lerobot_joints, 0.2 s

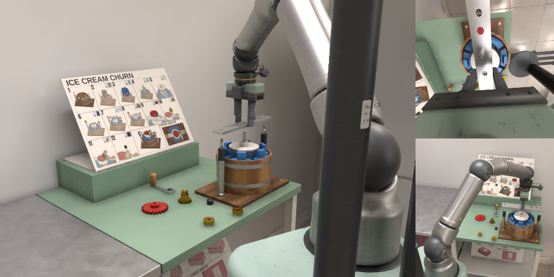R joints 10 40 -6 77 4 63 52, 633 -147 222, 0 0 -100, -93 -37 0, 36. Torso joints 573. Base. Camera -409 505 512, 86 -43 -27, -45 -89 -1
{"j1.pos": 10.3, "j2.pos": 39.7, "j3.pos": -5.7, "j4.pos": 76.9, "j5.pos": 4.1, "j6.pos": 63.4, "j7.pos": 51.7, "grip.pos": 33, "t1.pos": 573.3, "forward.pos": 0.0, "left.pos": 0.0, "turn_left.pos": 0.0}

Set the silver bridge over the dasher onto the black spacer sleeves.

{"j1.pos": 10.3, "j2.pos": 40.4, "j3.pos": -5.8, "j4.pos": 78.0, "j5.pos": 4.3, "j6.pos": 61.6, "j7.pos": 52.0, "grip.pos": 20, "t1.pos": 573.4, "forward.pos": 0.0, "left.pos": 0.0, "turn_left.pos": 0.0}
